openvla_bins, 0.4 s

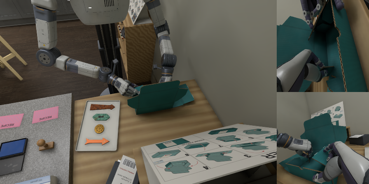R 2 -11 841, 88 30 37, 22 44 -87, 56, tips 16 -1 125, 15 96 126, 6 43 74, -10 39 65, -21 39 59. L 159 45 840, 39 82 42, 69 -56 45, 0, tips 16 -38 124, 17 -50 125, 6 -45 63, -10 -42 56, -22 -42 51. Base. Camera 747, 2 -59 -81

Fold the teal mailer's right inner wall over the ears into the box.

129 130 128 148 99 132 85 128 138 128 128 119 129 128 128 125 128 128 124 128 128 126 128 128 128 128 128 128 0 128 128 128 128 128 128 128 128 128 128 128 128 128 128 128 128 128 128
